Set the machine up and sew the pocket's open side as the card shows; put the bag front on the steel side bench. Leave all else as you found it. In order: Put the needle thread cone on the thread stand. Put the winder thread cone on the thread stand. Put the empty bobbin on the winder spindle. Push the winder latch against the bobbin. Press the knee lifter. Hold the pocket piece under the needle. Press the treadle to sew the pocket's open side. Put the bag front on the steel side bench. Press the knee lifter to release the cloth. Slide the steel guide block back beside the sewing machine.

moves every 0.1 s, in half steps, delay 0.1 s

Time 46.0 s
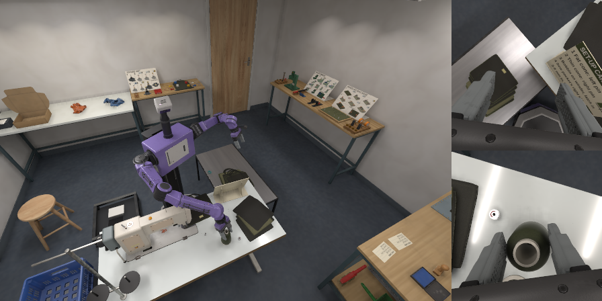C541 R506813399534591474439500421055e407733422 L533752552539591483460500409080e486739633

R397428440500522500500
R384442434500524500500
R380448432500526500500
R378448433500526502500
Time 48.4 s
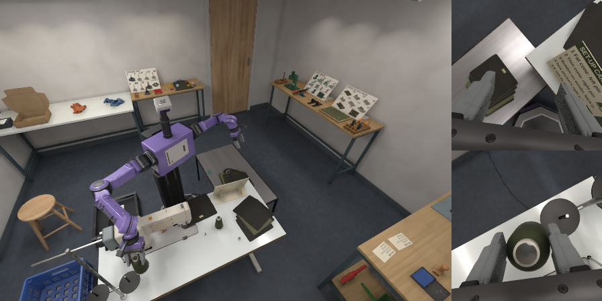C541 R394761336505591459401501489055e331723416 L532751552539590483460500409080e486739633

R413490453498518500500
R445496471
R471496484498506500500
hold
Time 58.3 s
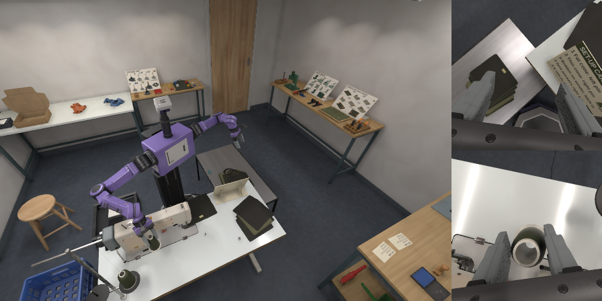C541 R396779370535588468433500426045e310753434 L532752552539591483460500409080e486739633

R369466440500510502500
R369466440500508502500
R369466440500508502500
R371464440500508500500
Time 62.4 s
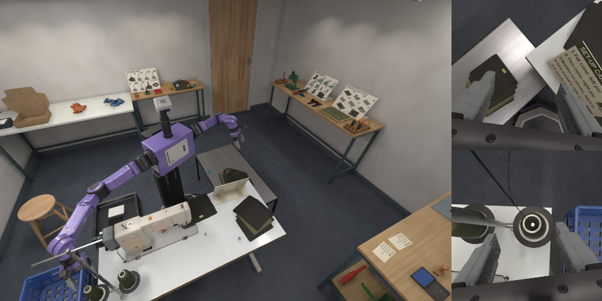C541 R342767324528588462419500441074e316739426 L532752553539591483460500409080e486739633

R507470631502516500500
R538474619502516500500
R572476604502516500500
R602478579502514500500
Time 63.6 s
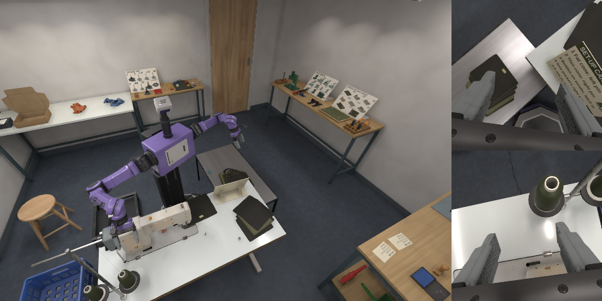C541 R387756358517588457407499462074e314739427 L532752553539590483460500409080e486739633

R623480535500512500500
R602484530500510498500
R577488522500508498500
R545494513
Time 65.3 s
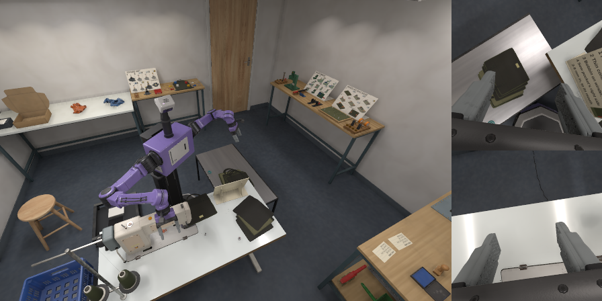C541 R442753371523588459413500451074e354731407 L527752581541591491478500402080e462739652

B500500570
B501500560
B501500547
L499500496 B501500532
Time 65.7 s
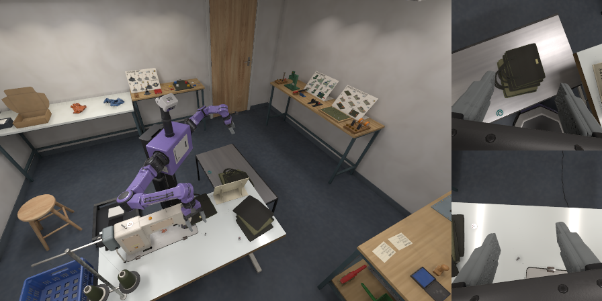C541 R472753384530588464423500436074e378731403 L517752606543590498497500400080e442739664

R497502496 B500500515
R495500495 L499500494
hold
hold
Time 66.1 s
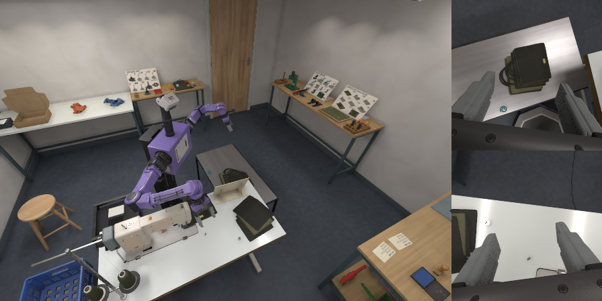C541 R478753388532588465426500433074e381731403 L514752611543590500501500400080e439739665

R500500500 L502500500
R500500502
hold
hold
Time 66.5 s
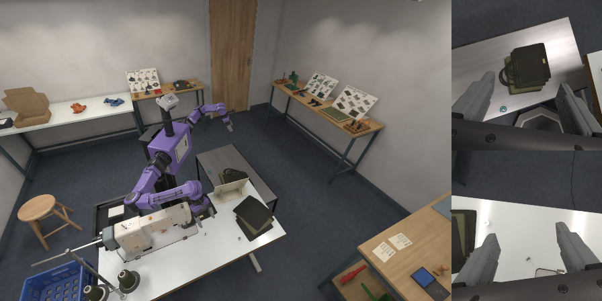C541 R478753387532588465426500433074e381731403 L514752610543591500501500400080e439739665

hold
hold
hold
R511516504500498500497
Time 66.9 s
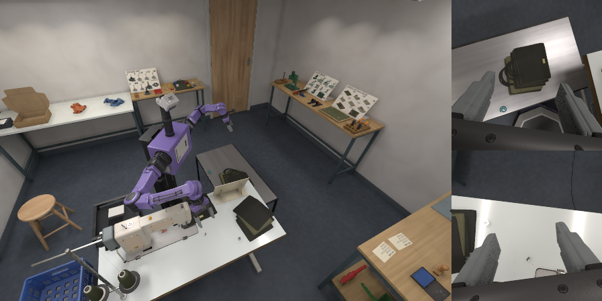C541 R478753387532588465426500433074e381731403 L514752610543590500501500400080e439739665

R524536508500496500500
R543566515500492502497
R558588521500488502492
R567604526502486502500
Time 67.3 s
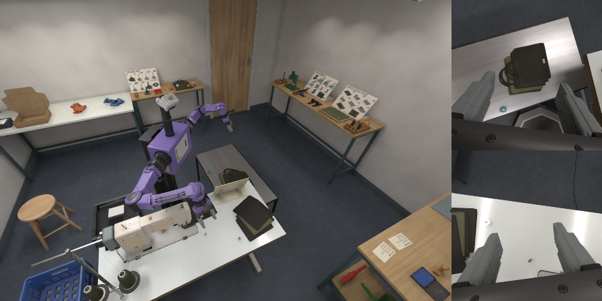C541 R483761389532589466428499430063e384730403 L514751610543590500501500400080e439739665

R571610527502484500496
R571612527502484500500
R571612527502484500496
R573612527502484500500
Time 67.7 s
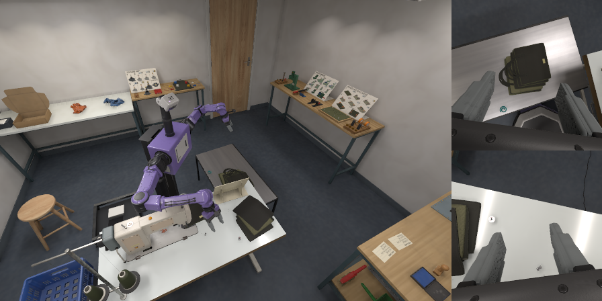C541 R495779393534589470435499424055e392730403 L514751610543590500501500400080e439739665

R574612529502484502495
R574612529500484500500
R574612529500484500496
R574612529502484500500
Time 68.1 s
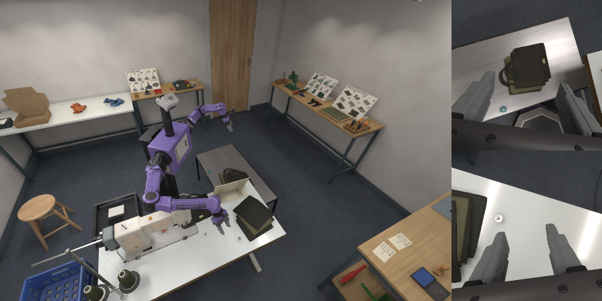C541 R505795397535590473440499420046e402730404 L514752610543590500501500400080e439739665

R574612529502484500496e585540525 Le500498500
R571612527502484500500
R571612527500484500496
R571608527500484500500
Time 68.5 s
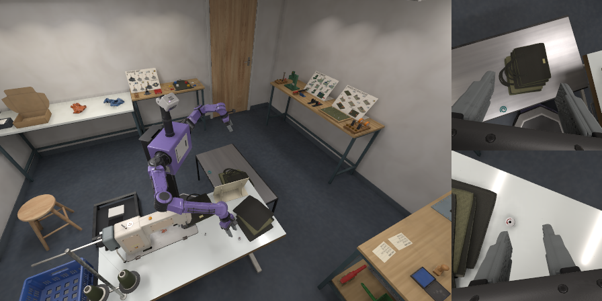C541 R517814402536590477448500415038e416735407 L514752610543590500501500400080e439739665

R567602526500486500500
R554582522502488500500
R539560516
R522532509
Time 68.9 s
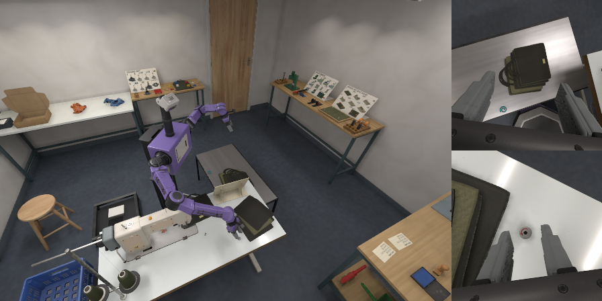C541 R528831406537591481455500411038e431745416 L514752610543591500501500400080e439739665

R509514505500498498497
R502502500500498498497
hold
hold
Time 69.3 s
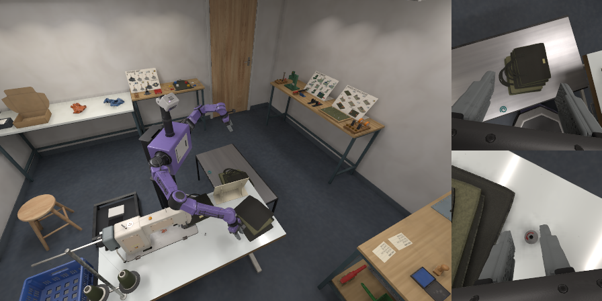C541 R529833406538591481456500410035e432747417 L514752610543590500501500400080e439739665

hold
R500500500
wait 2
R503518495
R507534491
R507546491
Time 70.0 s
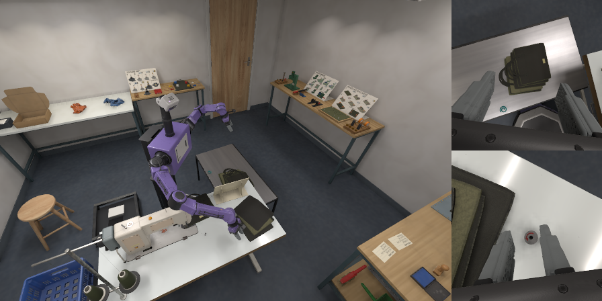C541 R529833406538591482456500410035e432747417 L514752610543590500501500400080e439739665

R505544495
R502530498
hold
hold
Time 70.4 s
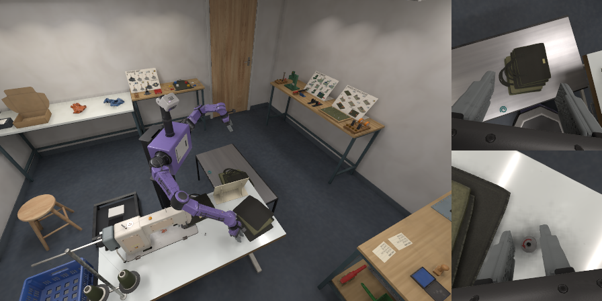C541 R530840405538591482456500410035e435751420 L514752610543591500501500400080e439739665

R498500500500500500465
hold
hold
hold
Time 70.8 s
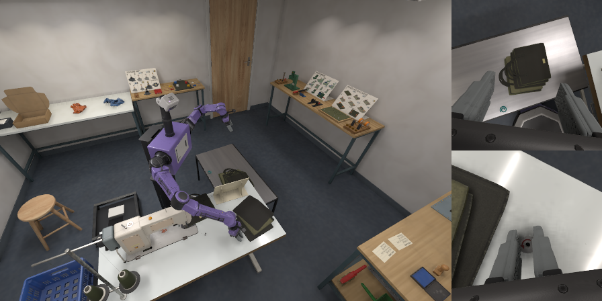C541 R530841405538591482456500410019e435752421 L514752610543591500501500400080e439739665

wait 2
R500474500
R500444502
R498406511500504500500
R493384519500506502500
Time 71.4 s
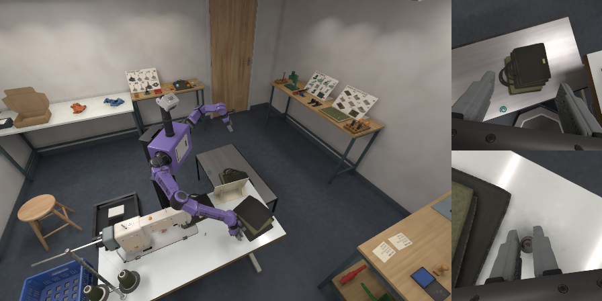C541 R530836405538591481456500410019e434750419 L514752610542591500501500400080e439739665

R488370528500508502500
R487364531500510502500
R487364533500510502500
R487362533500510500500
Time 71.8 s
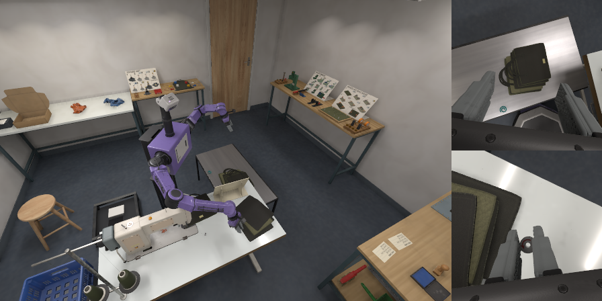C541 R528815409537591480452500412019e429739414 L514752610543591500501500400080e439739665

R487364533500510502500
R487364534500510502500e483446495
R487362534500510502500
R489362534500510500500
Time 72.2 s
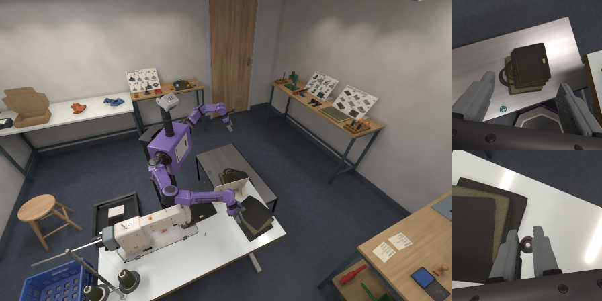C541 R526790415536591477446500416019e425727412 L514751610543591500501500400080e439739665

R489364532500510500500
R489372532500510500500
R490394526500508502500
R491420520500506502500
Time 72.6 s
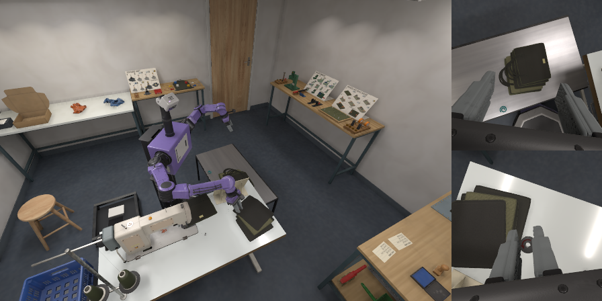C541 R524769420535590475442500419019e423718413 L514752610543591500501500400080e439739665

R496454511
R499478506
hold
hold
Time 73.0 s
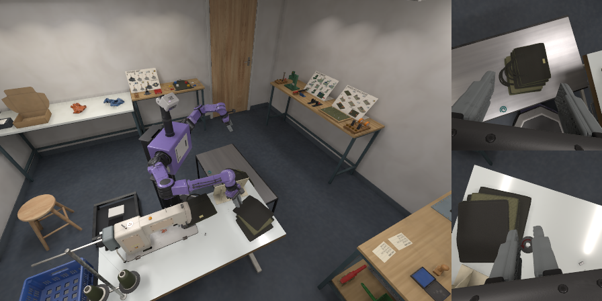C541 R523763422534591475441500419019e424715414 L514752610543591500501500400080e439739665

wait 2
B499500495
B498500485
B497500473
R497500496 L499498496 B496500461
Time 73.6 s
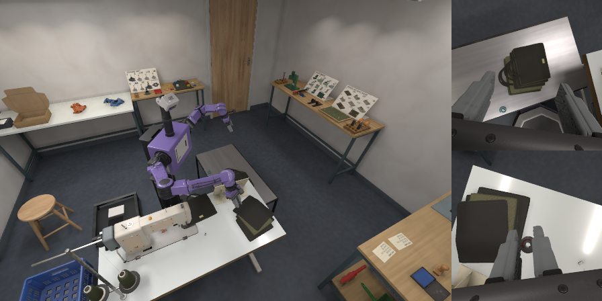C541 R520763419533591474439500421019e419715413 L515752608542591499498500400080e443739663

R497500494 B495500451
B494500442
R495498497 L500500498 B493500434
R496498499500502500500 L500500498 B492501426
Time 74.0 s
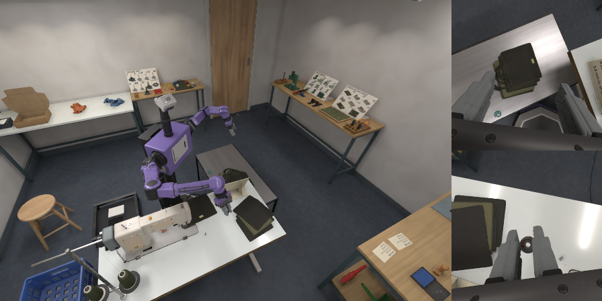C541 R500763402529591470429500430019e397715411 L522752590542591493485500401080e459738654

B492501420
B491501416
B491501414
B490501412
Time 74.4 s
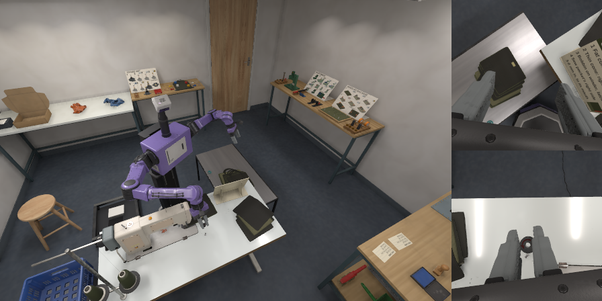C541 R464763382522591464415500448019e364715413 L526752560539591484463500407080e480738637

B491501413
B491501415
B491501418
B492501422
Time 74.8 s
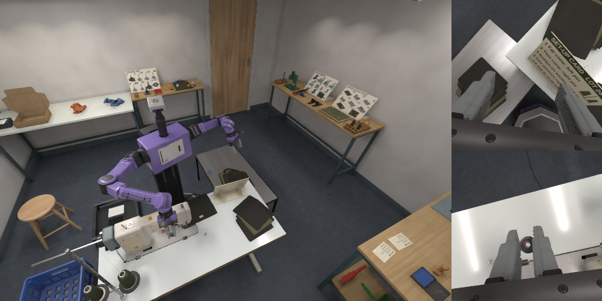C541 R426763371514591460406500467019e340715421 L525752532535591476445500417080e493738620

B493501429
B493501437
B494500447
R502500502 B495500456
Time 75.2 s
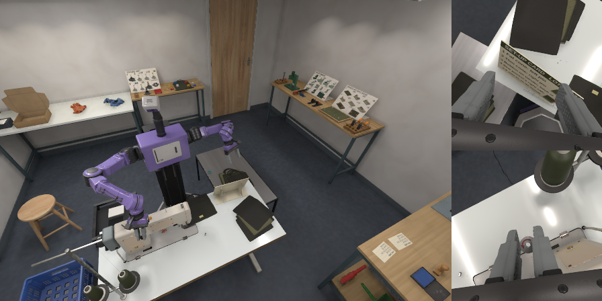C541 R385763368505591458401500489019e309715437 L516752503529591469428500431080e506738594

L501500504 B497500467
R504500499 B497500477
R504500499 L502500502 B499500489
R506500499 L503500504 B493500497
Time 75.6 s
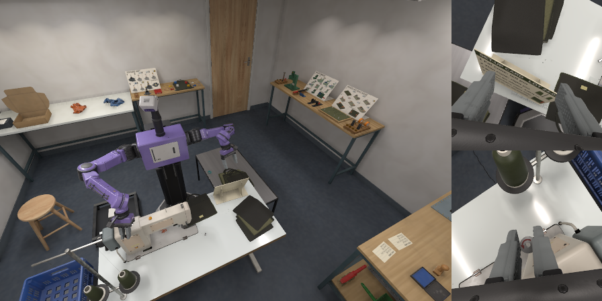C541 R369763369501591458400500497019e302715443 L512752493527591467422500437080e508738586

R504500501 B479500501
B462500501
B450500500
B445500500
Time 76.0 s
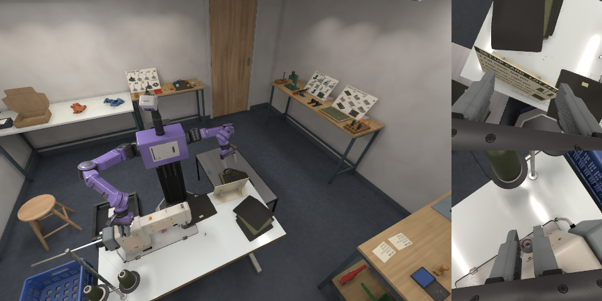C541 R367764377501591459400500498019e297715454 L509752501526591467422500438080e503739598

B448500500
R501502496500498500500 B459500501
B475500501
hold
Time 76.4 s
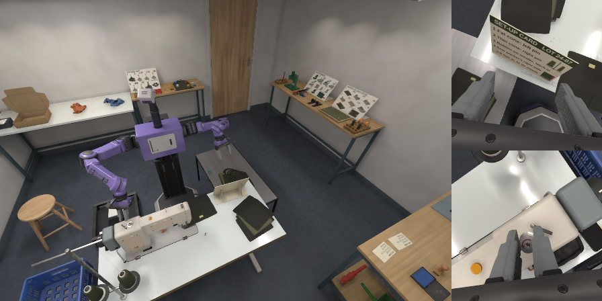C541 R358762397502590457400500497019e290715470 L500751521527590466422500438080e496739613

hold
hold
hold
hold
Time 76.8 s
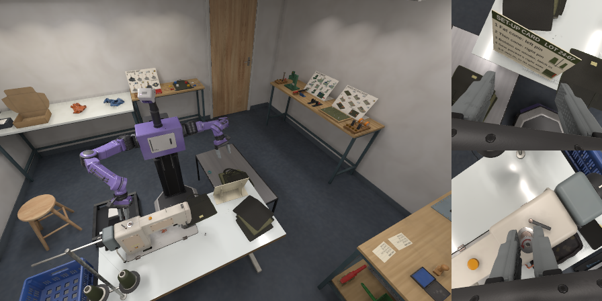C541 R358764396501591458400500497019e290715470 L500752520526591467422500437080e496739614

hold
hold
hold
R505518495
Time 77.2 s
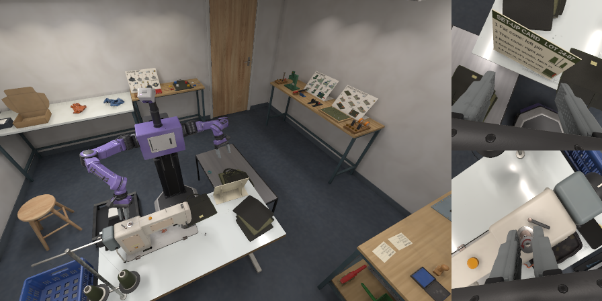C541 R358763397501591458400500497019e290715470 L500752521526590467422500438080e496739614

R511532494500498500500
R513546494
R515548493
R509544494500498500500
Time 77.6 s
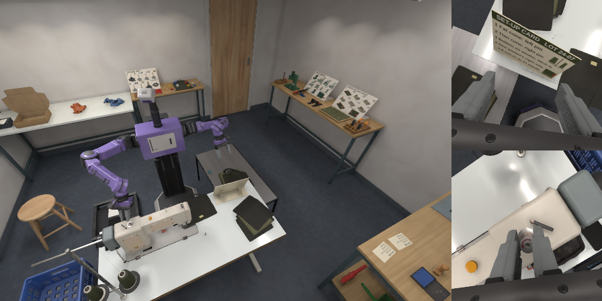C541 R359767396502591458400500496019e291717469 L500751521526590467422500438080e496739614

R506534497
R500522500
hold
hold
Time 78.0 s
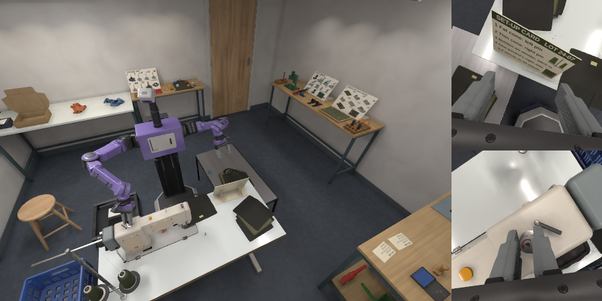C541 R361773395502591458400500495019e292719468 L500752521526591467422500438080e496739614

hold
hold
R500502500
R498504500
R498506500
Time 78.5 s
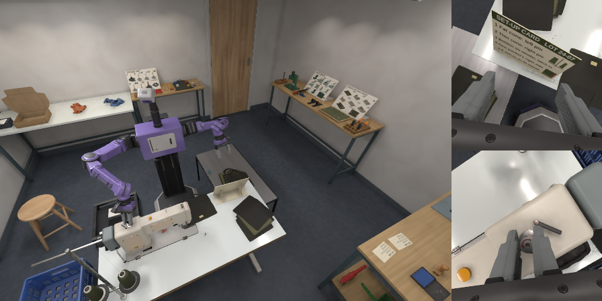C541 R361774395502591458400500495019e292719468 L500752521526591467422500438080e496739614

R498508500
R500510500
R500514500
R500518500
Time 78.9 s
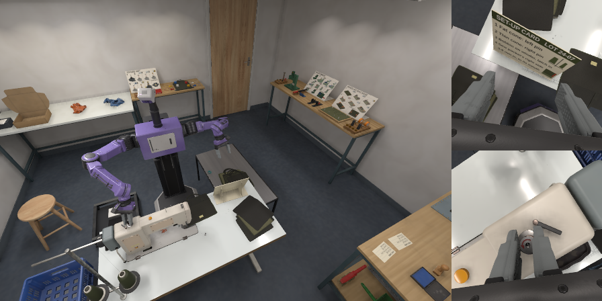C541 R360775395502591458400500495019e292720468 L500752521526590467422500438080e496739614

R500520500
R500516500
hold
hold
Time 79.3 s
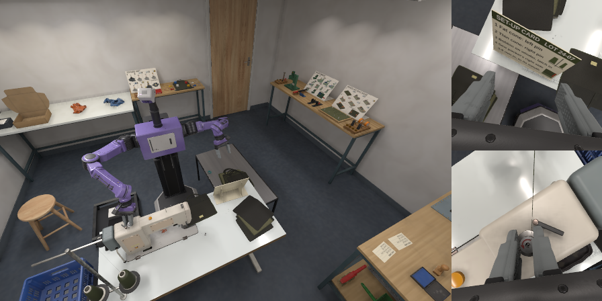C541 R360778395502591458400500495019e292721468 L500751521526590467422500438080e496739614

R500504500500500500510
R500504500500500500509
hold
hold
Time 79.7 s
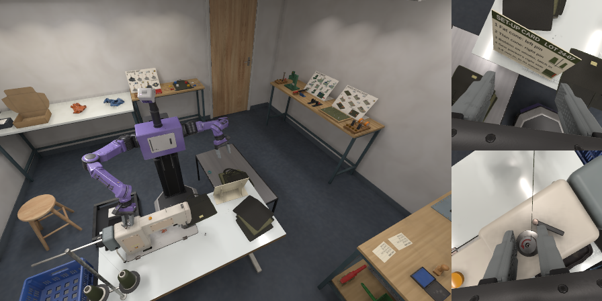C541 R360779395502591458400500495028e292721468 L500752521526590467422500438080e496739614

R500498500
R500482500
R498464498500496500500
R489460494500486500500
R480470489500472500500
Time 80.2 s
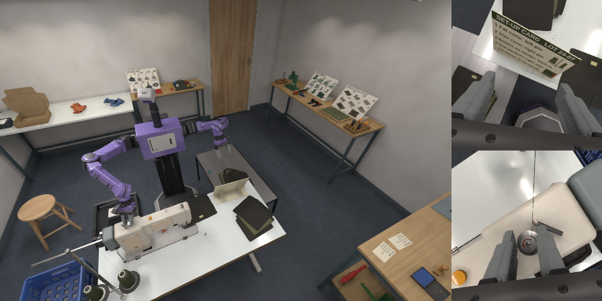C541 R360774395503591458400500493028e291719468 L500752521526591467422500438080e496739614

R471486484500462500500
R467494481500456500500
R466498479500454500500
R467500481500454500500
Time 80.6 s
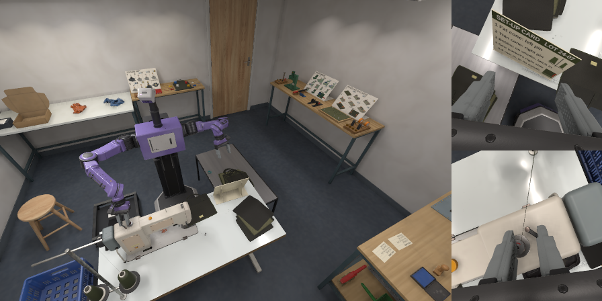C541 R355773392512591460404500471028e286721470 L500752521526591467422500438080e496739614

R467500481500454500500
R467502483500454500500
R467500481500452500500
R467504483500454498500
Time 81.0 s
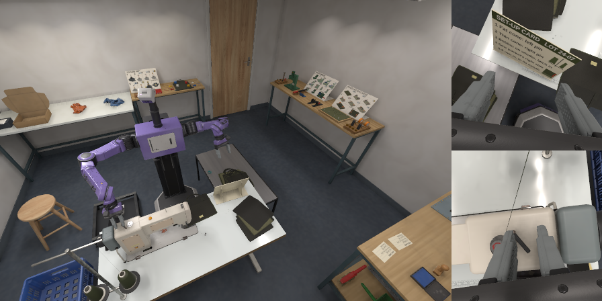C541 R350773389522591464415500447028e282723472 L500752521526590467422500438080e496739614

R471514484500460498500
R478528489500468500500
R492532501500480500500
R504528513
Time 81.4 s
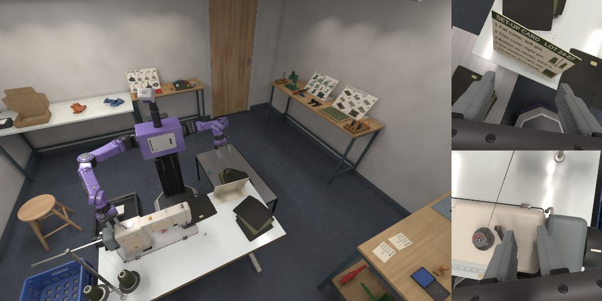C541 R346775387529591469427500432028e281724472 L500751521526590467422500438080e496739614

R514518524500496500500
R519508529
R522502533
R521500531
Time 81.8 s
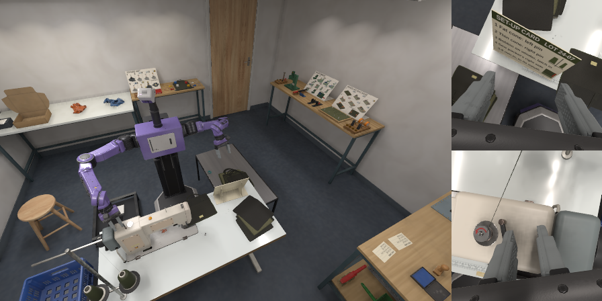C541 R349778391530591470429500429028e279725473 L500752521526591467422500438080e496739614

R514500522
R506498513
R499488508
R493478509
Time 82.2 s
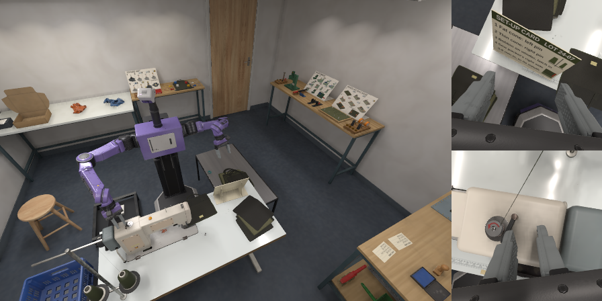C541 R350778394530591470429500430028e278725474 L500751521526591467422500438080e496739614

R489466508
R487466506
R490476504
hold
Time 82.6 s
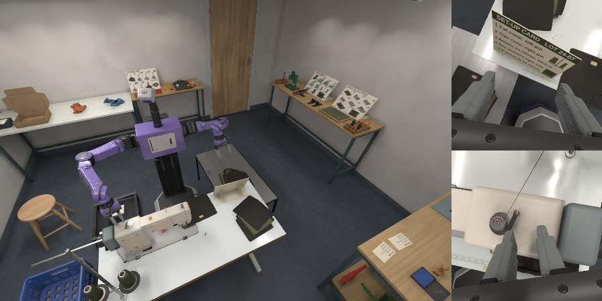C541 R349773395530591470429500429028e277724475 L500752521526590467422500438080e496739614

hold
hold
R501504528500506500500 L485502484496502499500
R501508559500514500500 L470502466493504495497
R502518597500522500500 L453502445489506494500
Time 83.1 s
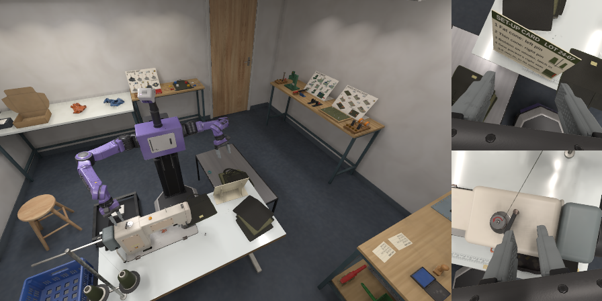C541 R348773397529591470428500430028e275724477 L499752520527590466422499438080e497738613

R505526619500528498500 L443502434487508492500
R513540628498532498500 L437504427484508490500
R523556626493536497500 L435504425484510490500
R535572616491540497500 L435506423484510490500
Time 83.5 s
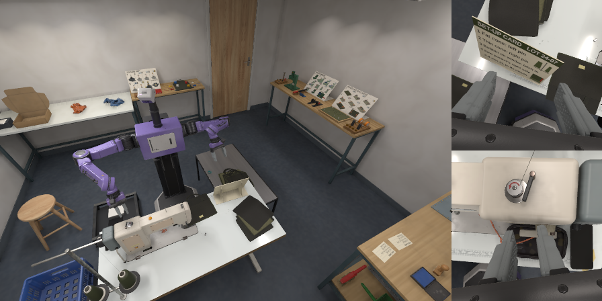C541 R349777415525590464418500443028e266727484 L490752509530586459419499441077e499732606

R542586609489542496500e499526496 L435504423484510490500
R547592600487542494500e522520476 L435504423484508490497
R546594598487542494500e542518461 L435504423482508491500
R548592597485542494500e558516446 L433504424482510491500
